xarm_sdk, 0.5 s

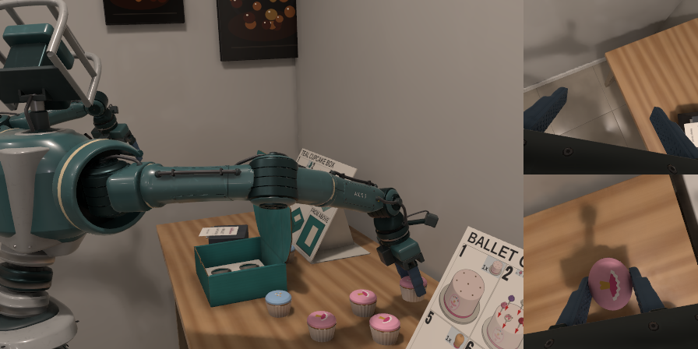R 553 -585 72, 28 -21 -94, -57 -82 1, 49. L 419 363 297, 43 19 -88, 42 -91 1, 110. Base. Camera -380 -1047 557, 70 68 -21, 69 -72 -5
right.set_servo_cartesian([553.3, -585.2, 72.0, 179.1, -20.2, -34.5])
right.set_gripper_position(377)
left.set_servo_cartesian([419.4, 362.8, 297.1, 179.6, -28.4, 24.9])
left.set_gripper_position(850)
base.move(0.0, 0.0, 0.0)

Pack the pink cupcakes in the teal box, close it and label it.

right.set_servo_cartesian([472.3, -504.6, 144.3, 179.4, -20.2, -37.3])
right.set_gripper_position(366)
left.set_servo_cartesian([419.0, 363.0, 297.6, 179.6, -28.5, 24.9])
base.move(-0.1, 0.1, 0.0)
